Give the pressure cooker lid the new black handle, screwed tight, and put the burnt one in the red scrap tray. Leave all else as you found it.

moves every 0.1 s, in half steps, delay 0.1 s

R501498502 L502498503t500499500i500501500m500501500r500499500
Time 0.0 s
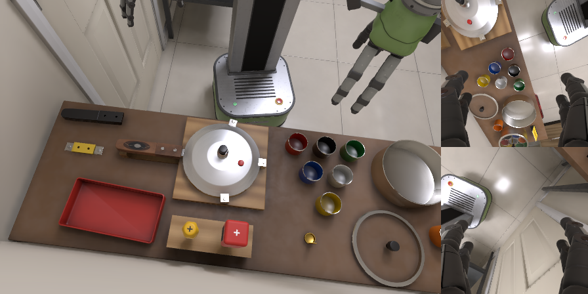C568 R460634406502600497415500448126t518426647i518574647m482574647r482426647e512597458 L568601331497600499545503589126t518574647i518426647m482426647r482574647e593557403

R497500485501494502500t500506500i500494500m500494500r500506500 L504504502497504500500t500494500i500506500m500506500r500494500
R493504459501486504500t500512500i500489500m500489500r500511500 L507512500494510499500t500488500i500512500m500512500r500488500
R489508432503478508500t500511500i500489500m500489500r500511500 L509516499492516499500t500489500i500512500m500512500r500488500
R484508411504474509500t500509499i500489499m500489499r500511499 L512516499491518497500t500491500i500511500m500511500r500489500
R483508399505468511500t500506500i500489500m500489500r500511500 L511514502491516497500t500494500i500511500m500511500r500489500
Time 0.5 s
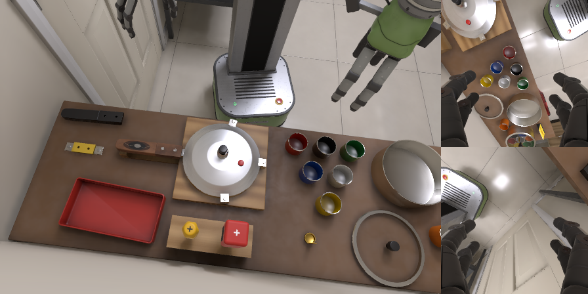C568 R458635396498600499422498438109t518438647i518562647m482562647r482438647e507598453 L569604330497600495553506585108t518562647i518438647m482438647r482562647e593560405

R488508392504464512500t500505500i500489500m500489500r500511500 L511512502490516497500t500495500i500511500m500511500r500489500
R495506389502460513500t500506500i500495500m500495500r500505500 L512510504492516496500t500495500i500511500m500511500r500489500
R504504387501456516500t500507500i500496500m500496500r500504500e483492424 L512508506493516497500t500493500i500511500m500511500r500489500
R514502395501454516500t500508500i500496500m500496500r500504500 L509506506493514497500t500492500i500511500m500511500r500489500
R526500411500456514500t500500501i500493500m500493500r500507500 L509504506494510499500t500492500i500504500m500504500r500496500
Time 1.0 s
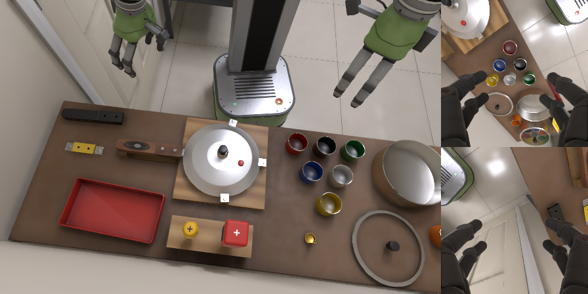C568 R455638364486599502452494412086t518449647i518551647m482551647r482449647e499596429 L572607330499599487566511575079t518551647i518456647m482456647r482544647e595567410

R531498432499462513500t500509501i500478499m500478499r500521499 L509504506496510498500t500491500i500504500m500504500r500496500
R532496451498470511500t500501500i500499500m500499500r500501500 L512504506492514496500t500491500
R529494468499476508500t500507499i500494500m500494500r500506500 L512506511492516496500t500499500i500508499m500508499r500492499
R523494481497482507500t500498499i500510500m500510500r500490500 L512506514492516496500t500490498i500521496m500521496r500479496
R524496486499484506500 L512506511492516496500t500498500i500502500m500502500r500498500
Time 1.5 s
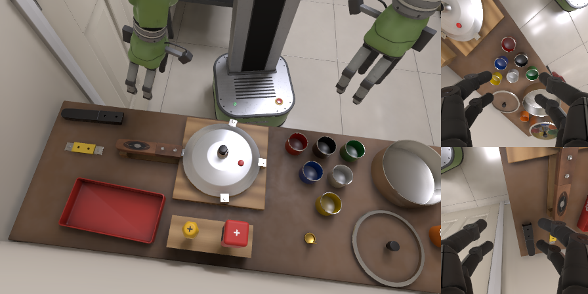C568 R462637350477597497477491403071t518454647i518541647m482541647r482458647e502596423 L574609331500598481575513565060t518542647i518466646m482466646r482534646e596571414

R532496483499480506500 L512508511491516494500i500494501m500494501r500506501
R548490478499472508500t500499500 L514508512491514494500
R566488479498464514500r500499500 L512508514493516493500t500501500
R585484482497458517500 L513508515494516495500
R602482489495450518500 L514510517492516496500
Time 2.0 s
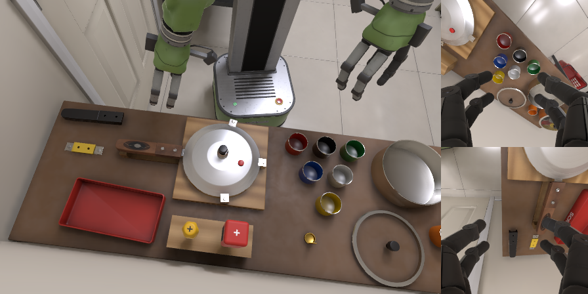C568 R476635344469594488506490401080t518452647i518547647m482547647r482452647e509598425 L577611334502596473584513552063t518540647i518460647m482460647r482540647e598577420

R612480500494448516500e543512543 L513512518491516494500
R613480511493448517500e537512552 L513512518491516494500
R611480520491448519500e531516559 L511514519493516493500
R612484527490448517500e523518564 L512516521493514493500
R611484530489446515500e515516570 L512516521493514493500
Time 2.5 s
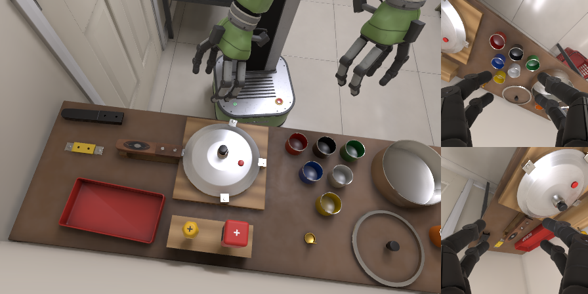C568 R506630347465587465554488417080t518452647i518548647m482548647r482452647e518602440 L580615338503594466592511538064t518540647i518460647m482460647r482540647e600583429

R607484535487444516500 L512520521493516493500
R598488539484444516500 L512520521491516494500e512518538
R586490540483448514500e494510543 L512522521490514492500e512518538
R572494537485454513500e480514563 L512522524491514491500e505510521
R555496533485458510500 L512524524491516491500
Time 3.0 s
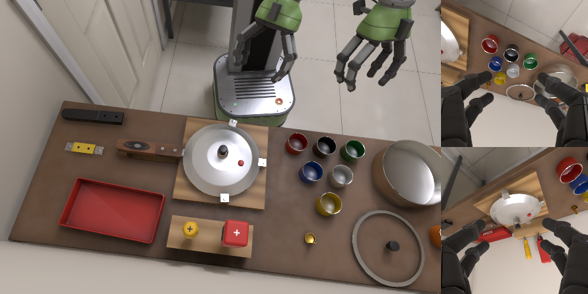C568 R530627354475577442586490450080t518452647i518548647m482548647r482452647e518606456 L583620343503591459596508526064t518540647i518460647m482460647r482540647e603588437

R540498526487468506500 L512524524491516491500
R528500519491476504500 L512526524493514493500
R520500515493480505500 L512524524493514493500
R518500515495484503500 L512524524493514493500
R520500515492482503500 L508518519494510495500
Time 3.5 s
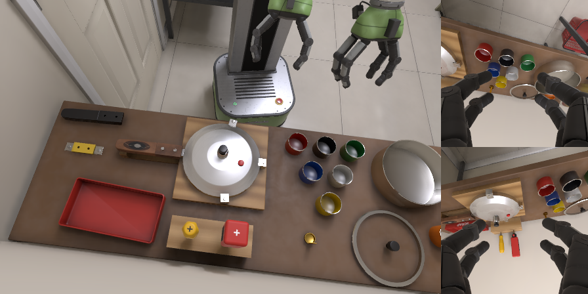C568 R539626360487570430596492474080t518452647i518548647m482548647r482452647e513608467 L586627348504588452599502511064t518540647i518460647m482460647r482540647e606594447

R524500520488474504500 L504508509498504497500
R528502527485466506500
R533504530480458507500
R532504531480456507500
R529504531481460504500
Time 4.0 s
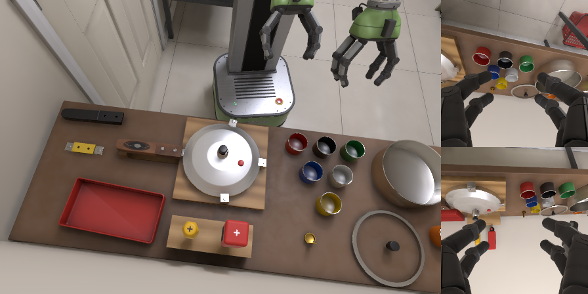C568 R547627365506560420600496504080t518452647i518548647m482548647r482452647e506609477 L587628350504587450600500508064t518540647i518460647m482460647r482540647e607596451

R524504527482466503500
R518504522485472503500
R512502514491482501500
Re500534507
R501500502499498498500
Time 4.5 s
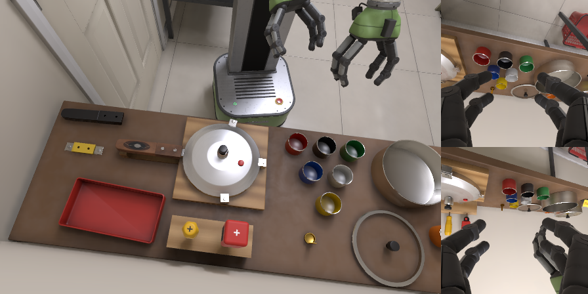C568 R552627370525550417596500529080t518452647i518548647m482548647r482452647e501609489 L587628350504587450600500508064t518540647i518460647m482460647r482540647e607596451

hold
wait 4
R501500504 L502498503
hold
hold
R501498502
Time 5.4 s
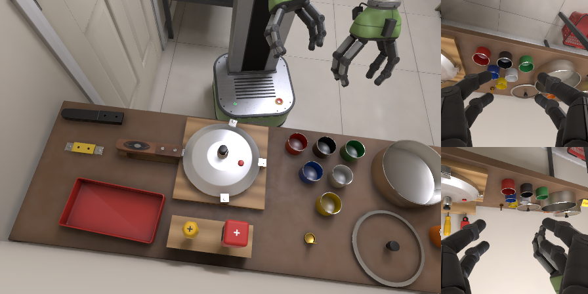C568 R552628371525550417596499529080t518452647i518548647m482548647r482452647e501609489 L587628350504587450600500508064t518540647i518460647m482460647r482540647e607596451

B503498499
B510493495
R500500500 B520485489
B530477484
B538470480
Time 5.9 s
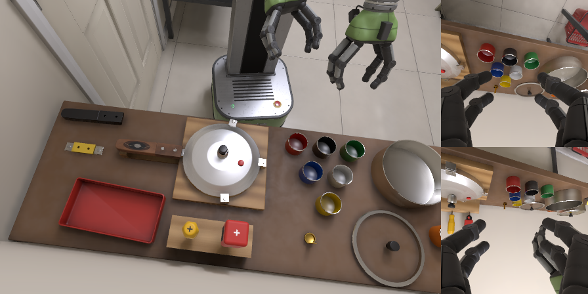C568 R545627365523550416596500526080t518452647i518548647m482548647r482452647e496609483 L579627343502586450600501506064t518540647i518460647m482460647r482540647e601596442

B544466476
B549462473
B551460472
B551460472
B550461473
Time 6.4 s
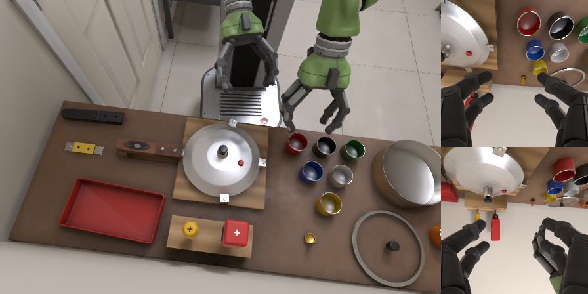C568 R517628341516550415598499518080t518452647i518548647m482548647r482452647e481609467 L549628316498587450600500497064t518540647i518460647m482460647r482540647e584596418

B546464475
B541468478
B534474481
B526481486
B516488491
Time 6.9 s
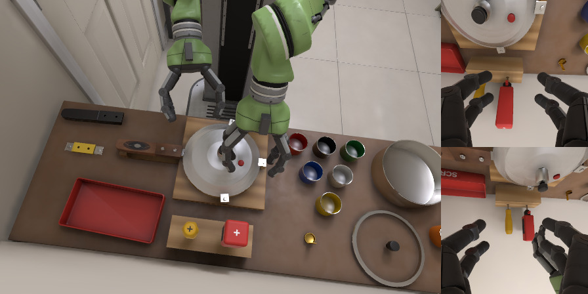C568 R487628321508550414600499509080t518452647i518548647m482548647r482452647e461609448 L517629293494587451599500488064t518540647i518460647m482460647r482540647e559596389

hold
L507496507
R506496505499500501500
hold
hold
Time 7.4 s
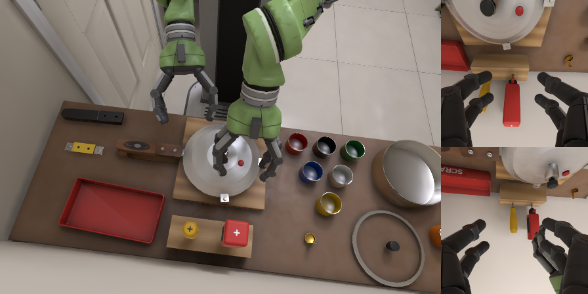C568 R487627321508550414600500509080t518452647i518548647m482548647r482452647e460609447 L516628294493587451599500488064t518540647i518460647m482460647r482540647e557596388

hold
hold
hold
hold
L503500500
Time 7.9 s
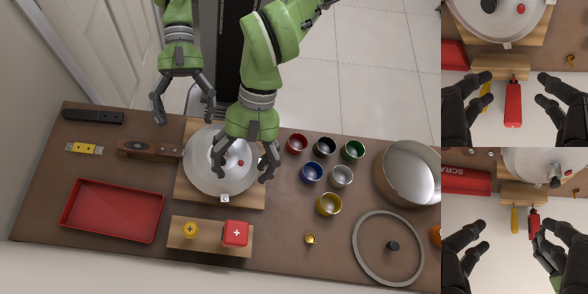C568 R486627320508550414600500509080t518452647i518548647m482548647r482452647e460609447 L516628292494587451599500488064t518540647i518460647m482460647r482540647e557596387

L498512470
L492526438
L487534417
L487534411
L488526423
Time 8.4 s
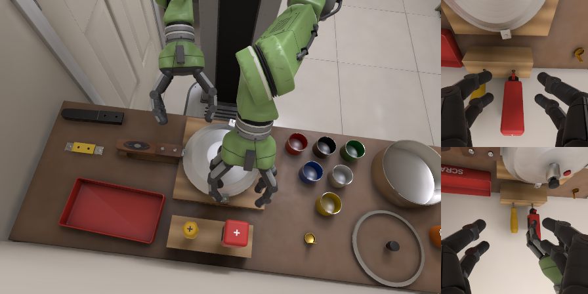C568 R486627320508550414600500509080t518452647i518548647m482548647r482452647e460609447 L513635277494587451599500488064t518540647i518460647m482460647r482540647e552596375

L492516438
L494508448
L497506453
L498502470497500500500
hold
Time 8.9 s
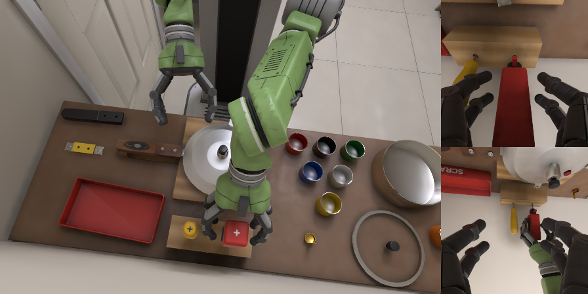C568 R486627320508550414600500509080t518452647i518548647m482548647r482452647e460609447 L512638263494587451599500488064t518540647i518460647m482460647r482540647e548593364

hold
L503498503
hold
hold
L501500499t500497500i500503500m500503500r500497500
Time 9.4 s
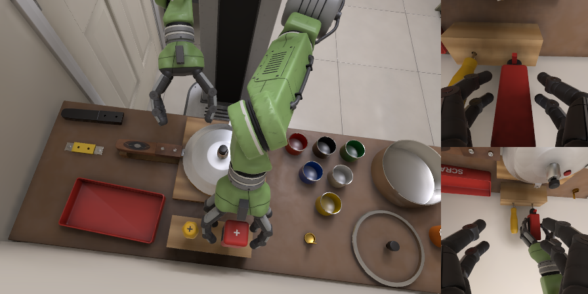C568 R486627320508550414600500509080t518452647i518548647m482548647r482452647e460609447 L512638263494587450599500488064t518540647i518460647m482460647r482540647e548593363

Lt500495500i500505500m500505500r500495500
L500498500t500495500
Lt500495500i500505500m500505500r500495500
Lt500495500i500505500m500505500r500495500
Lt500495500i500505500m500505500r500495500
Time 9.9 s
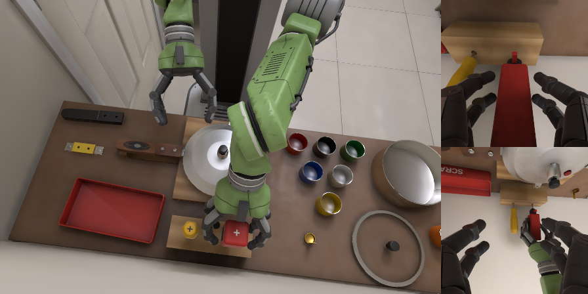C568 R486627320508550414600500509080t518452647i518548647m482548647r482452647e460609447 L511638262494587450599500488053t518534647i518465647m482465647r482535647e548593363

Lt500495500i500505500m500505500r500495500
Lt500495500i500506500m500506500r500494500
Lt500495500i500506500m500506500r500494500
Lt500495500i500506500m500506500r500494500
Lt500499499i500502499m500502499r500498499
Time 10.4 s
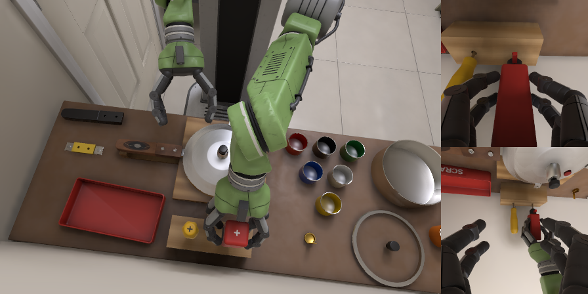C568 R486627320508550414600500509080t518452647i518548647m482548647r482452647e460609447 L511638262494587450599500488039t518527647i518472647m482472647r482527647e548593363

Lt500489497i500516495m500516495r500485495
Lt500479492i500530488m500530488r500471488
Lt500472489i500538483m500538483r500462483
hold
Lt500474489
Li500537483r500464484
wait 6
L500464503
L500432503
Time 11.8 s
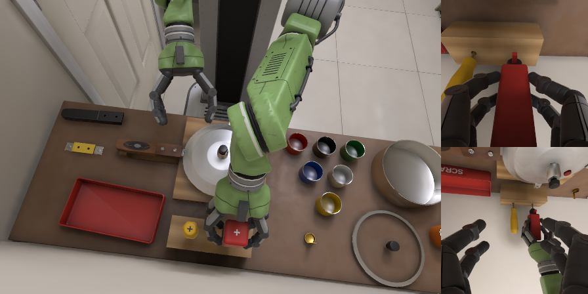C568 R486627320508550414600500509080t518452647i518548647m482548647r482452647e460609447 L512638262494587451599500488035t518525646i518474646m482474646r482525646e548593363

Re501502499 L501410501e495460490
Re501504499 L502410504e495456490
L498412511500506500500
L494422519500516500500
L487446529500526500500
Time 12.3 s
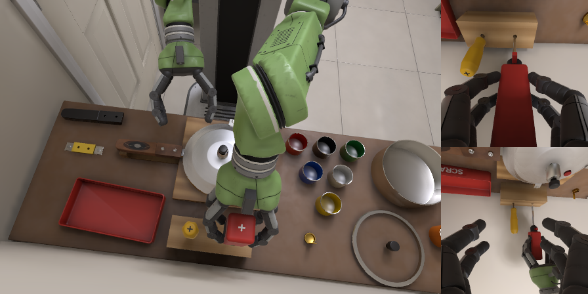C568 R486627320508550414600500509080t518452647i518548647m482548647r482452647e460610447 L511619263493587450599500486035t518525646i518474646m482474646r482525646e547585362

L484474537500532500500
L484492543500536500500
L484496543500538500500
L483498542500538500500
L483498542500538500500
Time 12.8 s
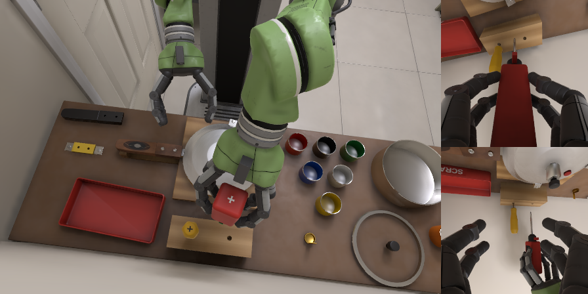C568 R486627320508550414600500509080t518452647i518548647m482548647r482452647e460610447 L507612272479586454591500458035t518525646i518474646m482474646r482525646e550584367

L483498542500536500500e509510514
Re500500500 L483498542501536501500e506514508
L482498540501536501500e507512507
L483496539500536500500e506508505
L483500542500538500500e504506507
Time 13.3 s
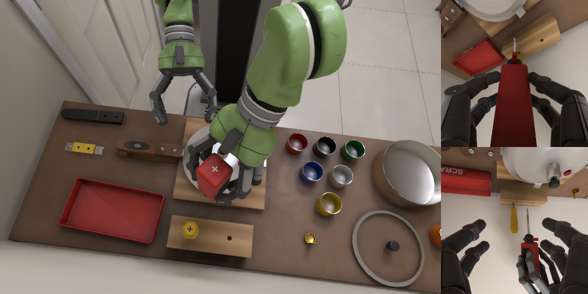C568 R486627320508550414600500509080t518452647i518548647m482548647r482452647e460610447 L501612283465586464571500430035t518525646i518474646m482474646r482525646e552587371

R501498499 L483496542500538500500e504502504
R506500481500498500500e500502497 L484498540500536500500e501506501
R510502463500496500500 L482498540500536500500e499510499
R511502453500496500500 L482498540500538500500
R513504451500496500500 L483500539501536501500
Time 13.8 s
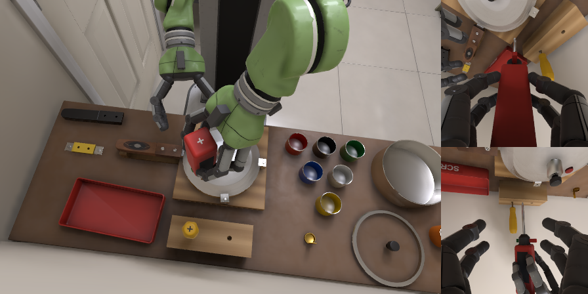C568 R488628314509550414599500510080t518452647i518548647m482548647r482452647e463612440 L495612295454587479540499408035t518525646i518474646m482474646r482525646e552590372

R514504456500494500500 L486498536501532501500
R510502463 L488496530500526500500
R506500479 L494496519500514500500
R503498494500498500500
hold
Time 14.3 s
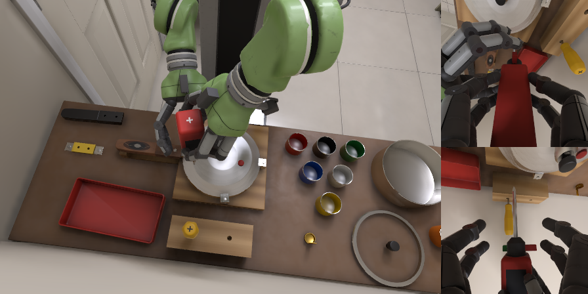C568 R490629305512550414599500514080t518452647i518548647m482548647r482452647e466614432 L492612302451587490519500402035t518525646i518474646m482474646r482525646e552589372

L501496501500500500500
hold
hold
hold
L501498501
hold
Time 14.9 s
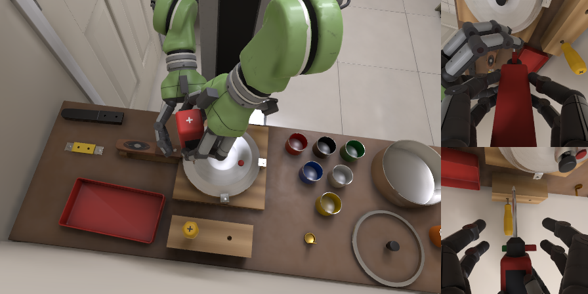C568 R490629305513550414599500514080t518452647i518548647m482548647r482452647e466614432 L492613301451587491519500402035t518525646i518474646m482474646r482525646e552589372

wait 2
L509498505
L516500507
Re501498499 L521500506e507512504
Re500496500 L521500506e507514501
L521498506
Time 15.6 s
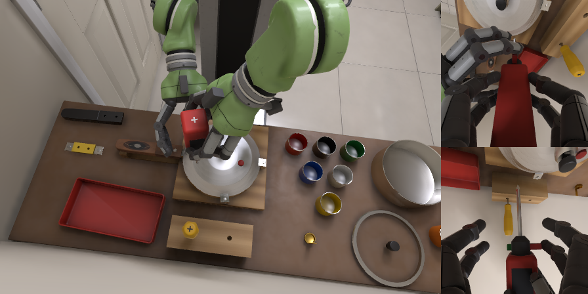C568 R490629305513550414599500514080t518452647i518548647m482549647r482452647e466614432 L494613302451586490519500402035t518525646i518474646m482474646r482525646e553590373

L521498506
Rm500494500 L514498505
hold
Rm500494500
hold
Rm500493501 L499498501
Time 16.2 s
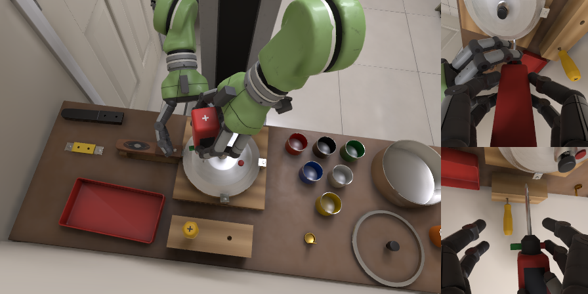C568 R490629305513550414599500514080t518452647i518548647m482552646r482452647e466614432 L498613303451586490519500402035t518525646i518474646m482474646r482525646e555591374

Rm500492501 L483496498
R499498507500502500500 L466496495
R491498536500504500500m500496500 L472496498
R481500567500506503500m500501500
R474504577505504510500m500503500
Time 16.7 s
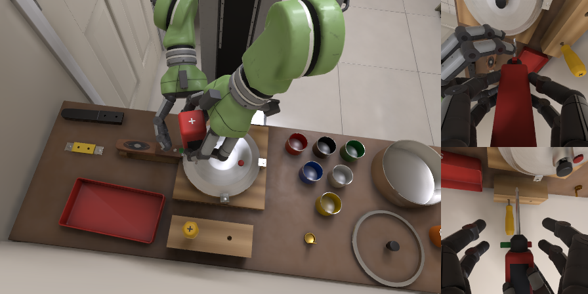C568 R489629309511550414599500512080t518452647i518548647m482544647r482452647e465613435 L493613302451587491519500402035t518525646i518474646m482474646r482525646e552591372

R471506569509500520500
R475508542514498526500 L501496501
R478510515517494532500
R479514499519492532500
R479512496519492532500
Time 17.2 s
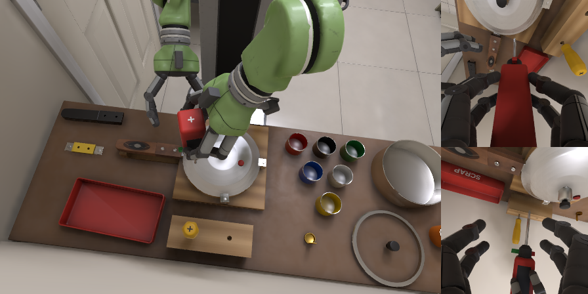C568 R480632321499562421596522517080t518452647i518548647m482547647r482452647e462608443 L493613302451587490519500402035t518525646i518474646m482474646r482525646e552591372

R482512499521490530500
R482512502522488529500 L502496507
R479512502524488528500 L496500513500496500500
R477512501524488528500 L491506516500490500500
R477512498525486526500 L485508516500488500500
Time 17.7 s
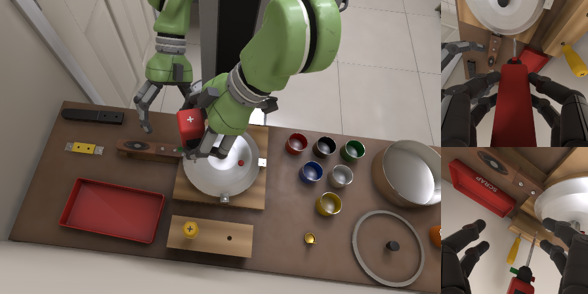C568 R475636321490574433586540531080t518452647i518548647m482547647r482452647e464607437 L492614303451587490521500402035t518525646i518474646m482474646r482525646e552591373

R477512498526484525500 L485508516500490500500
R477512498526484522500 L486508517500490500500
R477514498526484519500 L486508517500488500500
R476514499527482517500 L486508517500488500500
R474514498527480517500 L486506517500488500500
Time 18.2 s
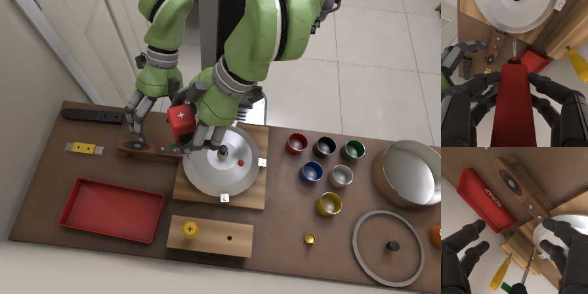C568 R468640320483585450571546554080t518452647i518548647m482547647r482452647e467605427 L488617306453587484532500405035t518525646i518474646m482474646r482525646e552594377

R474514498527478515500 L486508517500490500500
R474514498529478510500 L486508517500490500500
R472516498529476508500 L485508519500488500500
R472516498529476508500 L486508517500488500500
R472518498527474503500 L486508517500490500500
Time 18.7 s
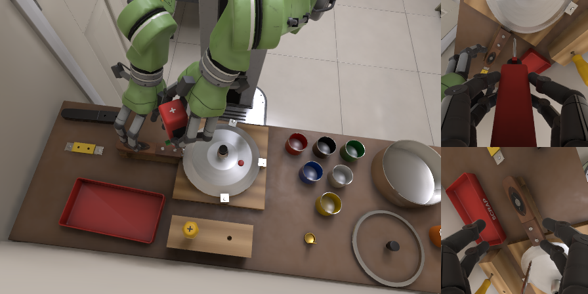C568 R461645320482594470552535578080t518452647i518548647m482547647r482452647e469601415 L484620310455587480542500409035t518525646i518474646m482474646r482525646e551597381

R470518500527474501500 L486508517500490500500
R469518498525472496500 L485508519500488500500
R469518498522472494500 L486508517500488500500
R466518498521472489500 L486508517500490500500
R465518500519470488500 L488506516500490500500
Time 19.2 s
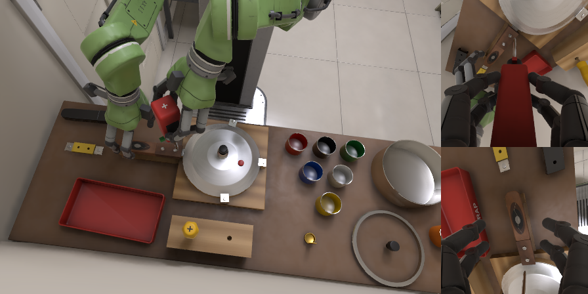C568 R453650319490599489531513594080t518452647i518548647m482547647r482452647e468597403 L480623314458587475551500414035t518525646i518474646m482474646r482525646e550599384

R467518500517472488500 L492502512
R473516499511476488500
R484508499507486493500
R496502502
hold
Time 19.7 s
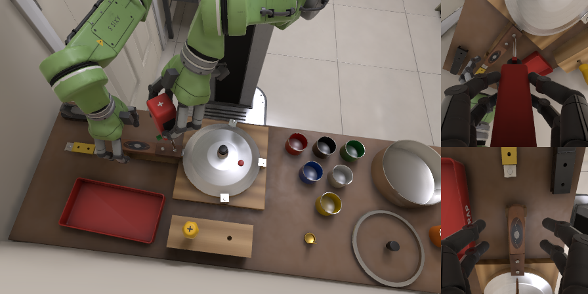C568 R446654319501600500512500599080t518452647i518548647m482547647r482452647e464595394 L478624316459587474554500416035t518525646i518474646m482474646r482525646e550600386

hold
hold
hold
L500506503500498500500
L497516503
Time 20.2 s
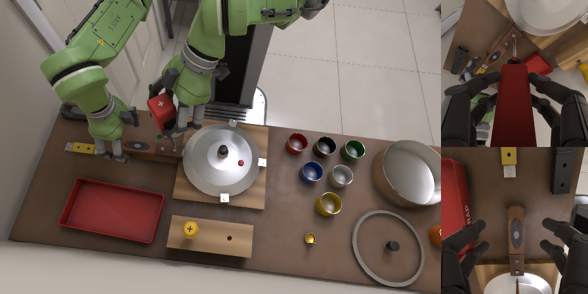C568 R446654319500600500512500599080t518452647i518548647m482547647r482452647e464595394 L478624316459587474554500416035t518525646i518474646m482474646r482525646e550601386

L499518504
L502516504
L502514504
L503516503
L503518503
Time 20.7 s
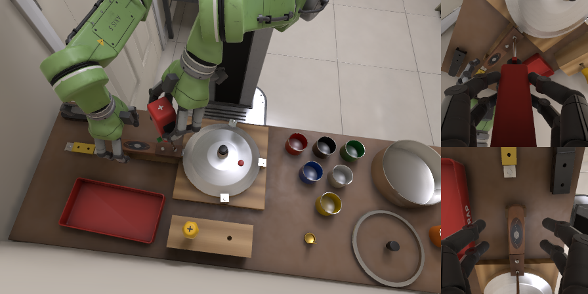C568 R446654319500600500512500599080t518452647i518548647m482547647r482452647e464595394 L477627316459587473554500416035t518525646i518474646m482474646r482525646e551602387

hold
L501516501501500499500
hold
hold
hold
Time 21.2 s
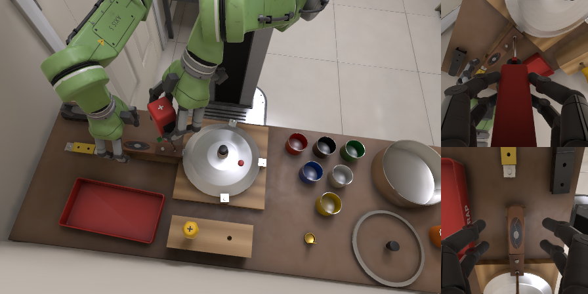C568 R446654319500600500512500599080t518452647i518548647m482547647r482452647e464595394 L477627316458587473554500416035t518525646i518474646m482474646r482525646e551602387

hold
hold
hold
hold
hold
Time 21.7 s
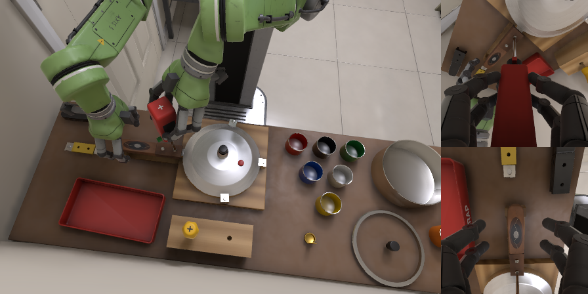C568 R446654319500600500512500599080t518452647i518548647m482547647r482452647e464595394 L477627316458587473554500416035t518525646i518474646m482474646r482525646e551602386

hold
hold
hold
hold
hold
